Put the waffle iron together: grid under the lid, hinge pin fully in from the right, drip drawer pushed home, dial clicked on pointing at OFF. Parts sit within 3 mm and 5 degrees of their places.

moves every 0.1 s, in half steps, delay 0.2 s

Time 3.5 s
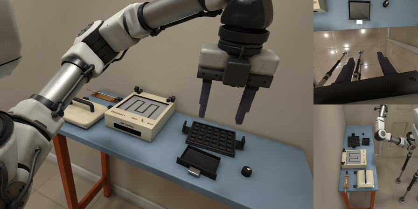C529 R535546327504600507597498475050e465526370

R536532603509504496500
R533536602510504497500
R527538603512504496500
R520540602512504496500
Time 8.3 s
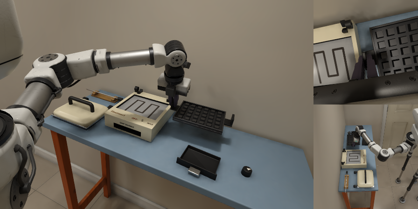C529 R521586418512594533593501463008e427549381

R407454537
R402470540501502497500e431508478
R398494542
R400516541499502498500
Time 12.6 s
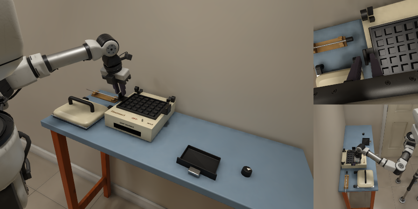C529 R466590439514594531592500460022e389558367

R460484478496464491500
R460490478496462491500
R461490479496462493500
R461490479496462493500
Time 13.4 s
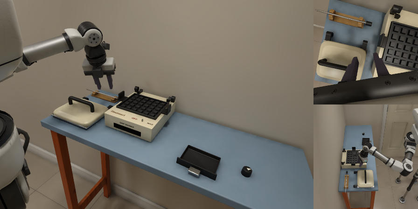C529 R451582430509594532599488506038e378555358

R461490479498462492500e476504474
R460490478497462490500
R461490479498462492500
R461490479498460492500
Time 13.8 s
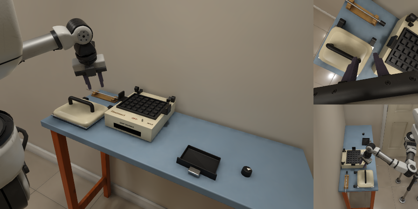C529 R443580426506594533593483533038e373554353

R463492480498460492500
R463494480500462491500
R465498484500462491500
R468502489500462491500
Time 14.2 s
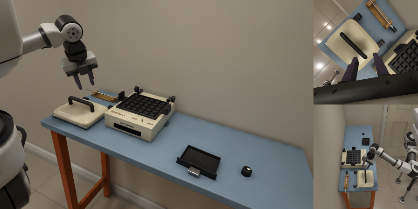C529 R435578422502595533579478557038e369554347

R474510493500462491500
R482522500501462493500
R489528505501464493500
R496528509501472493500
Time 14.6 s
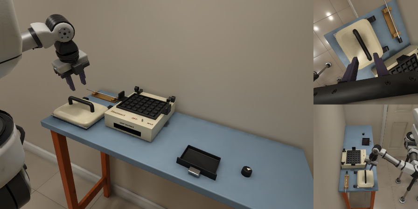C529 R428578420500594533559473576038e365554343

R497522508502480495500
R500512504501490497500
hold
hold
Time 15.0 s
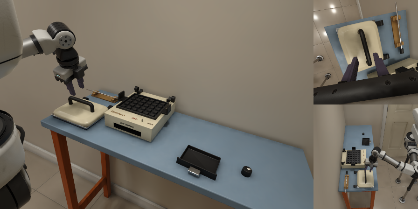C529 R427584421497594534541470586038e365556343

hold
R498526510
R496552520
R497570526e502544508
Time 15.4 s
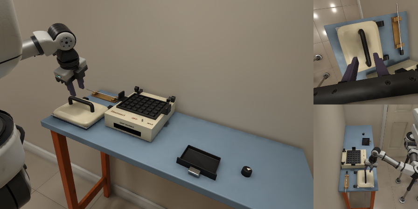C529 R427584421497594534539470587038e365557343

R499566525
R500550518
R499532512
R498514505
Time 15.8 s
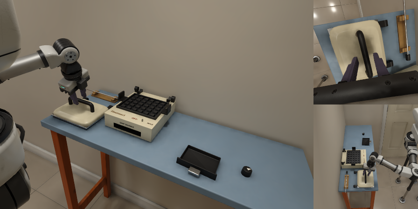C529 R426597426497594533539471587038e366563344

hold
R500500500
R500500500500500500462
hold
R500502500
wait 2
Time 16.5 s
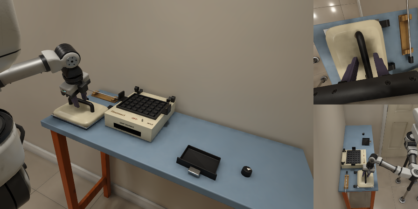C529 R426600427497594533539470587038e366566345

hold
hold
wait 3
R500474500
R500446500
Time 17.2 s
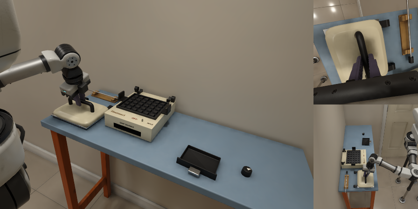C529 R426601427497594534540470587016e366566345

R501414502
R502398499
R506388499
R518386500
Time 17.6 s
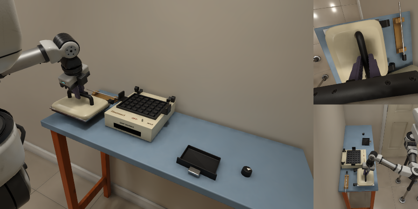C529 R426590427497594533540471587016e367561345

R544398503
R571412503e546422530
R592434505500500500500e556428537
R603448505e564442544
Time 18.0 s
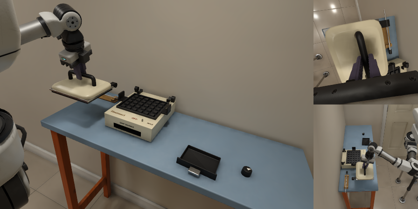C529 R432569427497594533540471587016e371548349

R611466507e570460550
R613480506
R613496506
R613508506
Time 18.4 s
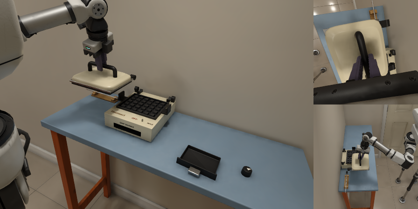C529 R454560428497595533539471587016e384536358

R610520505500500500500
R607530505
R601536505
R591540504
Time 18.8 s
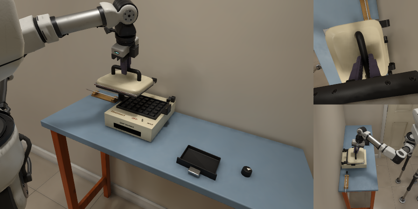C529 R477563429496595532539471588016e400533367

R562542503
R531542500
R506526499
R501508497
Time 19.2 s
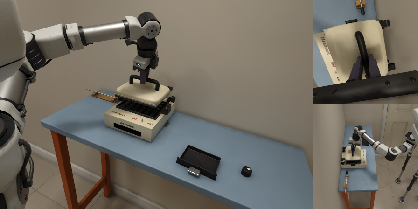C529 R493573430497594533539471587016e413536374

hold
R499494498
hold
hold
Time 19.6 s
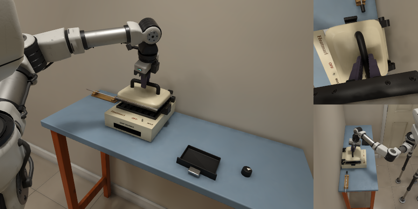C529 R493575430497595533539471587016e414537375

R499492498
R497492499
hold
hold
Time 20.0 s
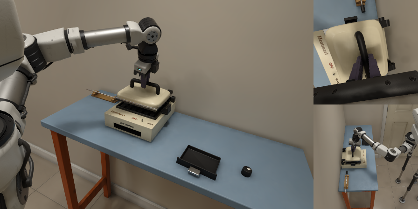C529 R493575430497595532539471587016e414537374

hold
R503500496
R503506496
R503512496
R499512498
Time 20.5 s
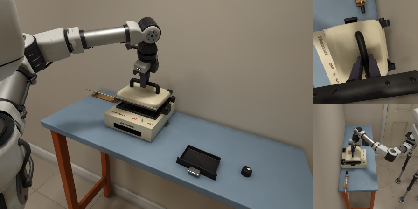C529 R493575430497594533539471587016e413537374

R499512498
R499510498
R500510500
R500508500
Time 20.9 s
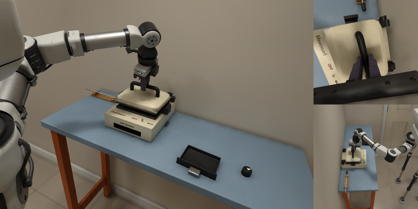C529 R493579430497594533539471587016e413539375

R499506498
R501502497
R499500498
hold
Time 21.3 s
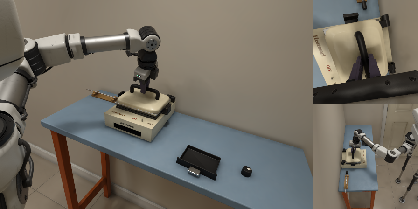C529 R493582430497594533539471587016e413540375

hold
R499496498
R499498498500500500517
hold
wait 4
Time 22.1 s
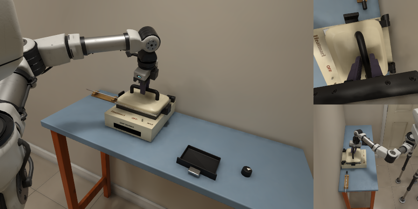C529 R493582430497594533539471587028e412540375

R500496500
R501474493
R498452487
R482442504496500500497e499484494
R460448531490500498500
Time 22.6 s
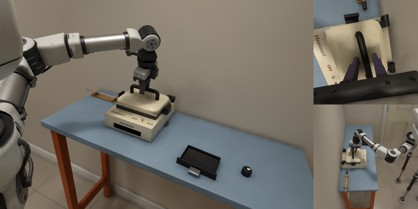C529 R493580429497594533539471587033e413539375

R440464559486500498500
R431480572484502499500
R427504579482502500500
R429528578481502498500
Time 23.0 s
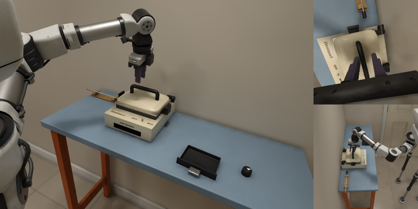C529 R486570434498596527539476589030e412537374

R431550572484502499500
R437564567484502499500
R444574559484500499500
R452580551484500499500
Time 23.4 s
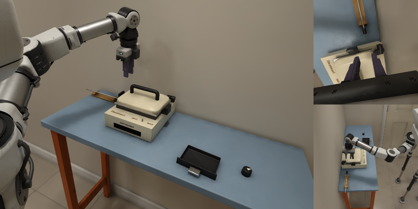C529 R472574450499599514540488591030e415541376

R469578531488500499500
R487566513491502500500
R497538504
R501514502497500499500
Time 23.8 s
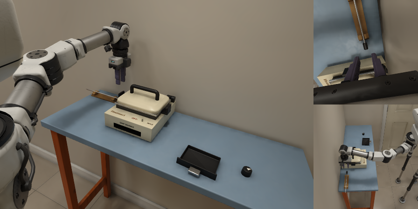C529 R463589460500600503541498591030e422549380

hold
hold
hold
hold
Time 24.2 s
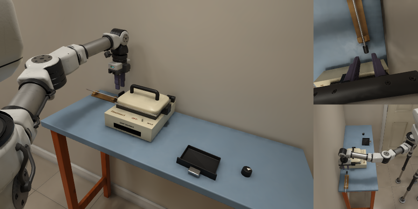C529 R462594461500600500541500591030e423552380

R502500499
hold
hold
hold
R500528500
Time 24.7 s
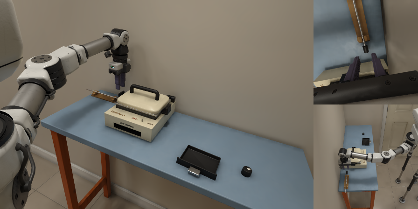C529 R463594460500600500541500591030e423552380

R500558500
R500576500
R502570499
R502552499
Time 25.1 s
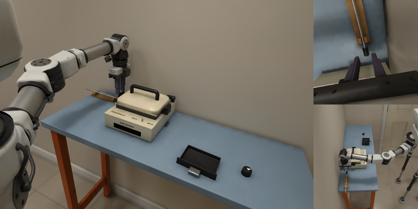C529 R463602461500600500541500591030e422554380

R500536500
hold
R498506501
hold
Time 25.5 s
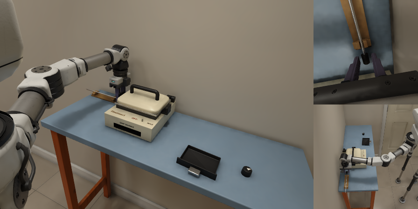C529 R463611461500600500541500591030e421560381

R500500500500500500471
hold
hold
hold
hold
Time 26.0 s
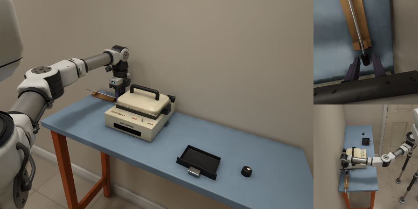C529 R463612461500600500541500591027e420560381

hold
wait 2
R500474500
R500448500502500499500
R500422500
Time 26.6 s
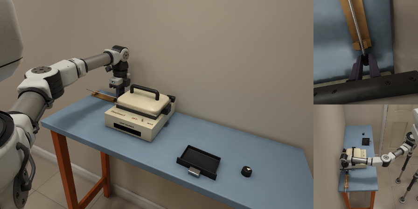C529 R463612461500600500541500591016e420560381

R500414500504500500500
R509402496506500499500
R521398488505500497500
R540404473505500497500
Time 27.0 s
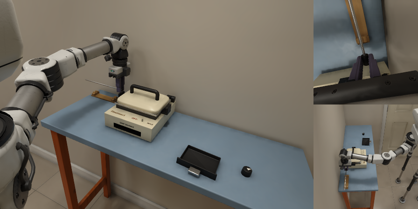C529 R463596461501600502541498591016e421554380

R558420460507500496500
R573436448507500496500
R579444443507500496500
R583450438505500497500
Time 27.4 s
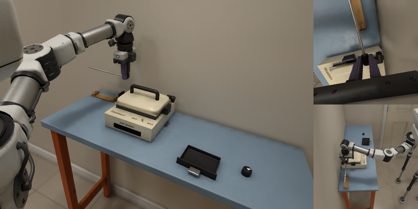C529 R472578454503600507541492591016e421544378

R585456437505500497500e513484500
R586462439505500497500e518486500
R589466440505500497500
R592472443505500497500
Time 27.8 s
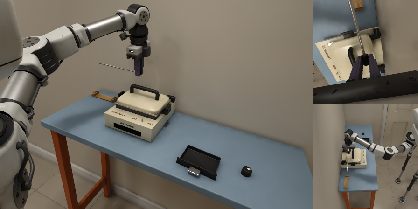C529 R489568441505599512541487591016e421539377

R597478443507502496500
R598488446507502496500
R600494450507500496500
R603504455507500496500
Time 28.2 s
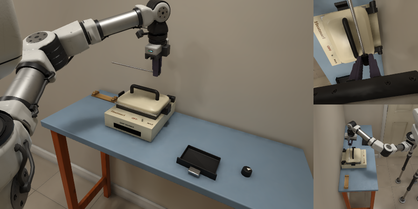C529 R507563429507598516541482590016e428535377

R605510459507500496500
R605518463507500496500
R606524467505500497500
R604532471505500497500
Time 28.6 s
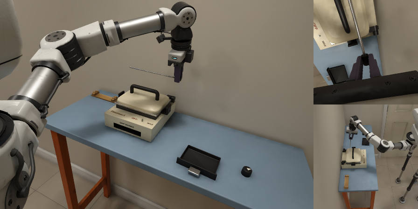C529 R528564419509597521540477589016e439534377

R604538475507500496500
R603542478507500496500
R602546480507500496500
R601548483507500496500
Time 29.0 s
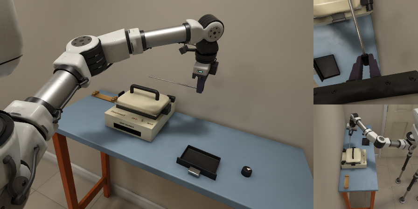C529 R549570413511596525539473588016e455536377

R600550486507500496500
R600552490507500496500
R593556498510500497500
R565558519509502496500
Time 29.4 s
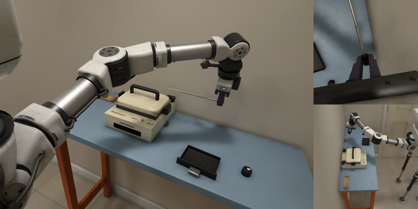C529 R570580409513595529538468587016e473540373

R532560542507502496500
R503552555
R492540547
R491520527
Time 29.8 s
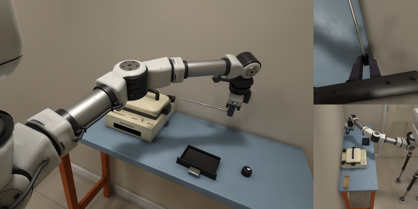C529 R581592414515593534538463585016e486547368

R496506511
hold
hold
R498500501
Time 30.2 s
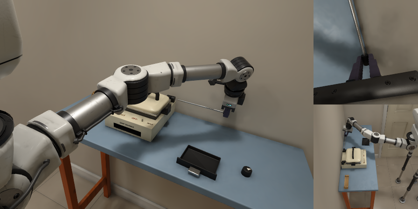C529 R580596419516593534538463585016e486550369

R494500501
R490500503
R488498504
R489498505
R490500503
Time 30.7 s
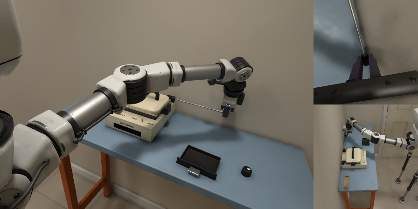C529 R579596419516593534538463585016e485550369

R490500503
R489500505
R489498505
R491500504
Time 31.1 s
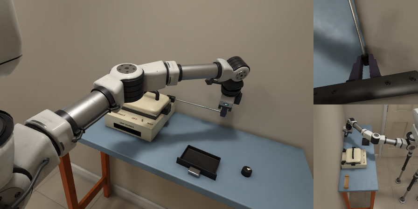C529 R577596420516593534538463585016e483550371

hold
hold
R486500507
R475500512
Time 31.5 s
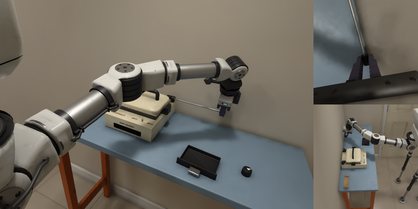C529 R577596420516593534538463585016e482550371

R464500518502498499500
R455502522
R443502529
R434500533
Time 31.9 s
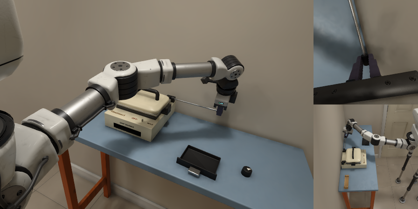C529 R573596421516592534538462584016e478550373

R426500535e437504522
R424502536
R422502537
R424502536
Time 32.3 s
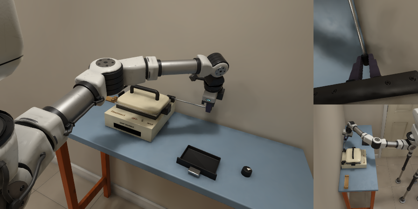C529 R562596427517592534538462584016e468549377

R423500534
R423502534
R428502531
R440502528
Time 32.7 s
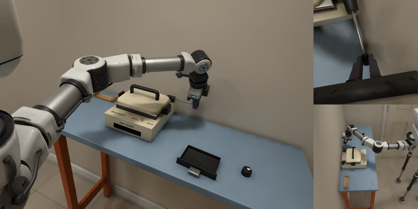C529 R549596433517592535538462584016e456550380

R453500521
R460500518
R463502516
R465502515
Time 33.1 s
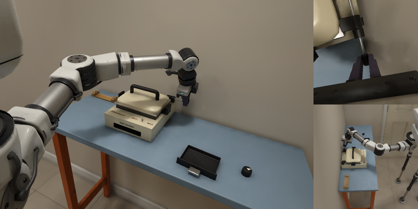C529 R540596437517592534538462584016e447550381

R465500515
R467500514
R467500514
R470500512
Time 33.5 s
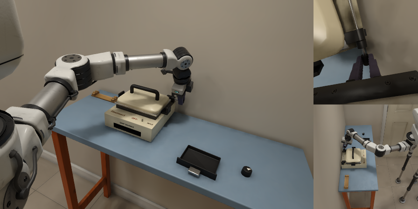C529 R535596439517592535538462584016e443550382

R474500511
R476500510
hold
hold
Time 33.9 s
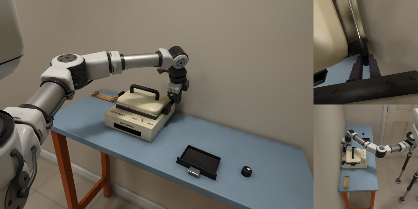C529 R531596441517592534538462584016e440550382

R492500502
R497502499499498503511
hold
hold
hold
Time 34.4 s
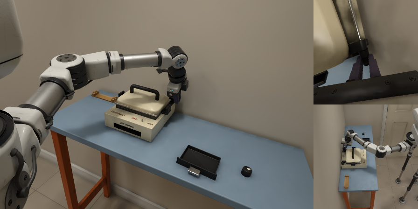C529 R531596441517592534538462584016e440550382

hold
hold
R501496497
R497472490
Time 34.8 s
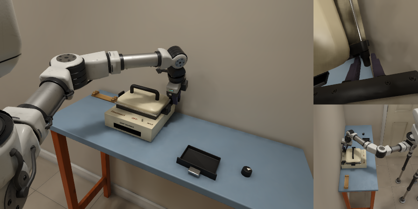C529 R530596441516593534538462585027e439550382

R493446481502504499527
R492422479501512502500
R495418480501522506500
R500436469502530513500
